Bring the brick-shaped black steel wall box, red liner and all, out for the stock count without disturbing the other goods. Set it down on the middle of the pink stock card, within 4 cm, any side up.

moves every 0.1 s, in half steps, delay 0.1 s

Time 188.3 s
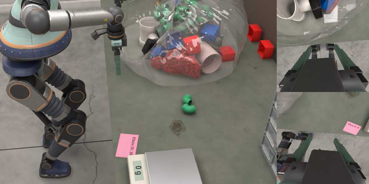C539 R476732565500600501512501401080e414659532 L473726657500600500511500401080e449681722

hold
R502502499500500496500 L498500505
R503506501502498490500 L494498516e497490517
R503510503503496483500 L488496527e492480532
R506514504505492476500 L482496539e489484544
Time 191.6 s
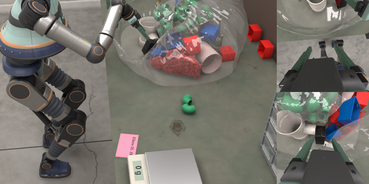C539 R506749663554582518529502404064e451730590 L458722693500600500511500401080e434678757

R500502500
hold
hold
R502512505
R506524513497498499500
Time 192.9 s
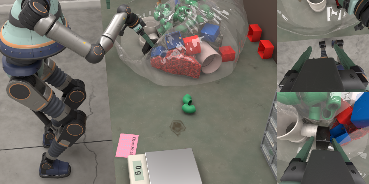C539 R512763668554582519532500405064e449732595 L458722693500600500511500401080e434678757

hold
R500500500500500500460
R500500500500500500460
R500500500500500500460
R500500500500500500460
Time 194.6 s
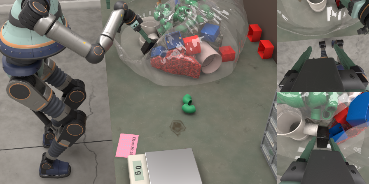C539 R507756666555582519532500405050e450731593 L458722693500600500511500401080e434678757

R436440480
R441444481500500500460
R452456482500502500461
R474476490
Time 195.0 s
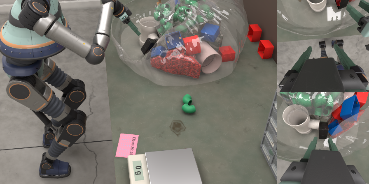C539 R494743662555581519532501405034e450730589 L458722693500600500511500401080e434678757

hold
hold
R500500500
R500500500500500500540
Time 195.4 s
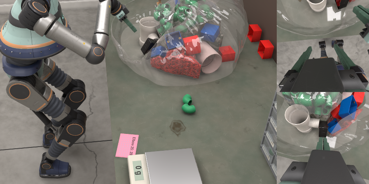C539 R492742661555582519532501405000e450730590 L458722693500600500511500401080e434678757

R510504502501500502540
R520510506500498504540
R532516508499498507540
R540520511500498509540
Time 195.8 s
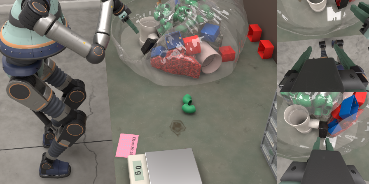C539 R495743662553583519532501405023e451730590 L458722693500600500511500401080e434678757

R540520511500498509536
R535518509499498507500
R525512506500498504500
R517508503
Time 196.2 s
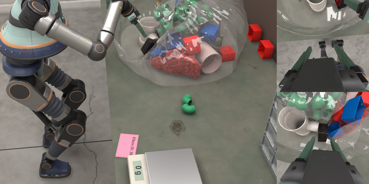C539 R503747664547586519533502406059e452728593 L458722693500600500511500401080e434678757

R508504503501500502500
hold
R500500500
hold
R500502500
R506512504499500503500
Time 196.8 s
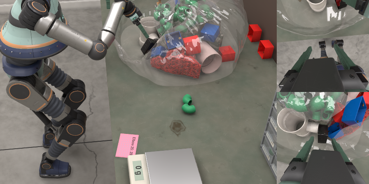C539 R505748665546587519534503406063e452727594 L458722693500600500511500401080e434678757

R514524507
R522538510498500505500
R526550510499500507500
R526550510500500504500
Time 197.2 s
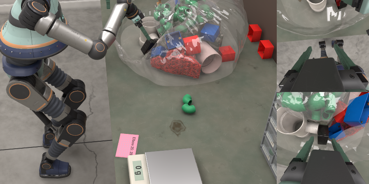C539 R508753666544588518533503406063e452728595 L458722693500600500511500401080e434678757

R519542509
R514532507500500500500
R511520504
R505510502500500500500
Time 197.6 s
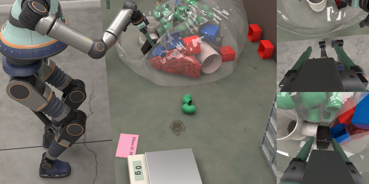C539 R512762668542589518533503406063e452729598 L458722693500600500511500401080e434678757

hold
R500500500
R502500499500500500460
R502500499500500500460
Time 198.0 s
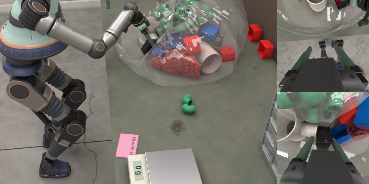C539 R513763668542589518533503406063e451729599 L458722693500600500511500401080e434678757

R500500500500500500460
R500500500500500500460
R500500500500500500490
R500500500500500500490
R500500500500500500490
hold
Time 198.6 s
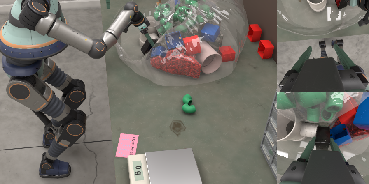C539 R513763668542589518533503406049e451729599 L458722693500600500511500401080e434678757

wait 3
R493486499
R482470495
R469452490
R453442484
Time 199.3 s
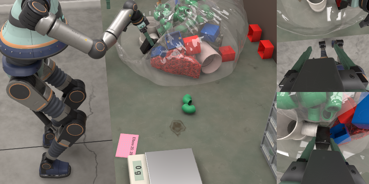C539 R511761668542589518533503406049e452729598 L458722693500600500511500401080e434678757

R443438480e505494476
R437438478
R443444480
R449450484e509484485
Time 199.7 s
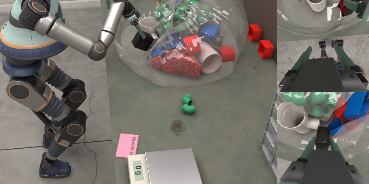C539 R500748663542589518533503406049e452728593 L458722693500600500511500401080e434678757

R459458486e513474481
R466466487e515472480
R474476492e512476484
R485484496e508482490
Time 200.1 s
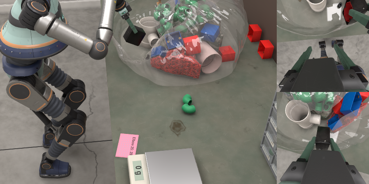C539 R490739660542589518533503406049e454724589 L458722693500600500511500401080e434678757

R493492499e504490494
hold
hold
R497498484498506496500e503492483
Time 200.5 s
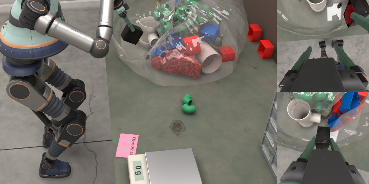C539 R488737659542589518533503406049e456721588 L458722693500600500511500401080e434678757

R495496465498514495500e506480464
R492496442497520493500e503472448
R490496423496526491500e500466436
R489498411493532490500e499458428
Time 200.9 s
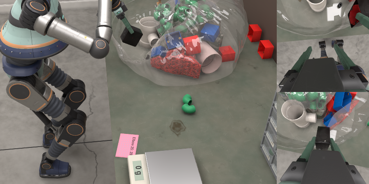C539 R487737652546588513525501403049e456718581 L458722693500600500511500401080e434678757

R489500406493534490500e494448428
R488500405493536490500e490444430
R488504400493536490500e484444430
R488506400492536488500e479446435
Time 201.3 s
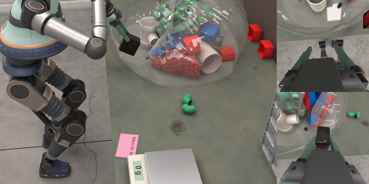C539 R485737632554584496500496400049e455707565 L458722693500600500511500401080e433678757

R488508400492536488500e476446441
R490510399492536488500e472452447
R492514403493534490500e469456450
R492516403495534489500e464470455
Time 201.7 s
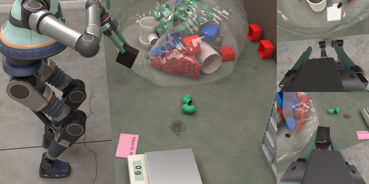C539 R482739610558578476472491404049e449696552 L458722693500600500511500401080e434678757

R491518401495536489500e461488456
R490520399493536490500
R491522401491534489500
R492524403492534488500
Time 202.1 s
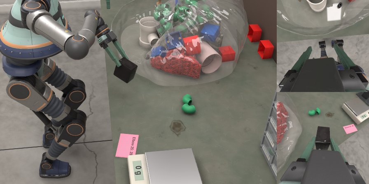C539 R481743588555572458447491415049e440692542 L458722693500600500511500401080e433678757

R493526402492536488500
R492528398493536490500
R493528400493534490500
R492526403492534488500e463498477
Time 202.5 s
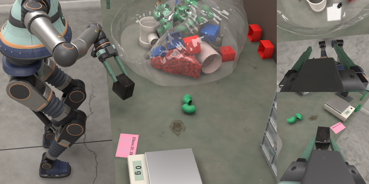C539 R479749566547565441426492433049e430695534 L458722693500600500511500401080e433678757

R491526407492534488500e473496484
R492524414493532490500
R493522422494528492500
R494516437497522493500
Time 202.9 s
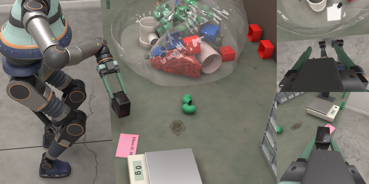C539 R478756545535558427411496454049e423695530 L458722693500600500511500401080e433678757

R496512451497518493500
R495508465496512495500
R496506477497508497500
hold
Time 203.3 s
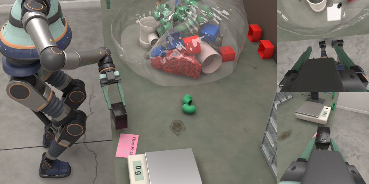C539 R477759534528555421406500467049e421695529 L458722693500600500511500401080e434678757

R499500498
hold
hold
R507504486
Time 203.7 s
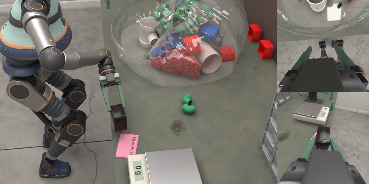C539 R476759532526554420405500469049e420696529 L458722693500600500511500401080e434678757

R515508469
R523512453500502500500
R527514444
R528516439
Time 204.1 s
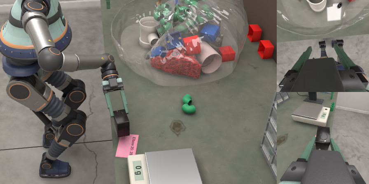C539 R480762525526555420405500469049e419695528 L458722693500600500511500401080e434678757

R526518445
R519524459
R513528475
R506526489
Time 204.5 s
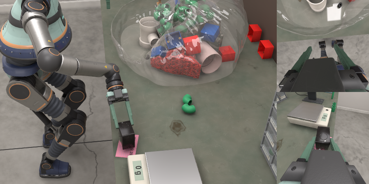C539 R485767514526555420405500469049e418696528 L458722693500600500511500401080e434678757

R501520497
R500510500
hold
hold
R499508503501500502526
